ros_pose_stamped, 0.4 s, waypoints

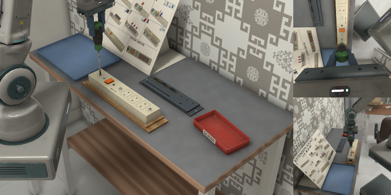R 251 354 225, -1 -1 -100, -69 -72 2, 31. Base. Camera 434 -976 951, -1 80 -60, 100 1 -1
pose: {position: {x: 0.2510, y: 0.3544, z: 0.2250}, orientation: {x: 0.928, y: -0.374, z: -0.004, w: 0.007}}
gripper: {position: 0.0308}
base: {forward: 0.0000, left: 0.0000, turn_left: 0.000}

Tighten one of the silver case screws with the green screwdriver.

pose: {position: {x: 0.2525, y: 0.3545, z: 0.2219}, orientation: {x: 0.792, y: -0.611, z: 0.000, w: 0.001}}
gripper: {position: 0.0217}
